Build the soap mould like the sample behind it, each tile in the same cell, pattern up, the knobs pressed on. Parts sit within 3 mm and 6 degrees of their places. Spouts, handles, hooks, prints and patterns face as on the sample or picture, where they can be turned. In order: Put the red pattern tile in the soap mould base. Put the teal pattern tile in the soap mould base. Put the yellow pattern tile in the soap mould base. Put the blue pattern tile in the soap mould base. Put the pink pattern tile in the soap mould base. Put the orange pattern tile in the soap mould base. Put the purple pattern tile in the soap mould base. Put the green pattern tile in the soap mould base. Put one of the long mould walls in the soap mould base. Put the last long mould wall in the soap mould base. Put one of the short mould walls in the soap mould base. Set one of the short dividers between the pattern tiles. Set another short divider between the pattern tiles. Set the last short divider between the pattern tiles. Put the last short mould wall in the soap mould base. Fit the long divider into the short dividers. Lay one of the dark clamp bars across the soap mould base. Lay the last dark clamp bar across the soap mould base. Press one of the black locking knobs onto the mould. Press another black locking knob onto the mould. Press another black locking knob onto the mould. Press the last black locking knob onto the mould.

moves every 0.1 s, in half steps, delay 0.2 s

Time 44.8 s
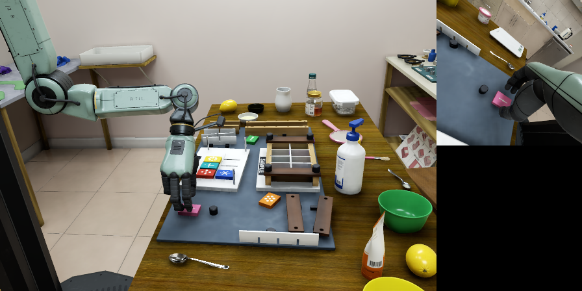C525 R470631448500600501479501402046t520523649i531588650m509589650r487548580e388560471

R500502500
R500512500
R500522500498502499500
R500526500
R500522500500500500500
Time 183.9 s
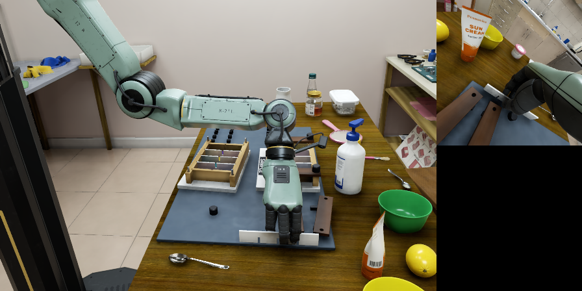C525 R530633411500600500485500401009t519542649i530570650m508570650r487549579e447563462

Rt500505500i500496500m500494500
R500502500t500505500i500496500
Rt500505500i500495500m500495500
Rt500500499i500495500m500499499
Rt500505498i500499499m500497498
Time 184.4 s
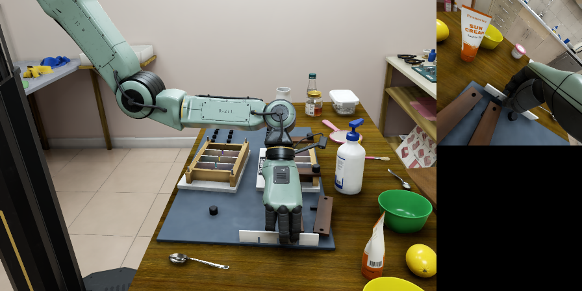C525 R529634411500600500485500401002t519545649i531566650m508566651r487549579e447563462

Rt501510496i499498498m499495497r500500498
R500496500t502516495i499497498m499494497r500500496
R500474500
R500452500t501513496i499494498r500500496
R499440502m500494497r500500497
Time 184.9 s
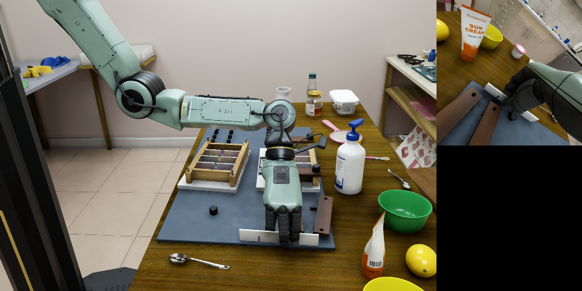C525 R529633411500600500485500401000t520547648i531566650m508565650r487549577e447563462

R498436506500498500500r500500497
R492436521500490500500r500501497
R484444543499482502500
R472464571499470502500r500501497
R464484594499458502500
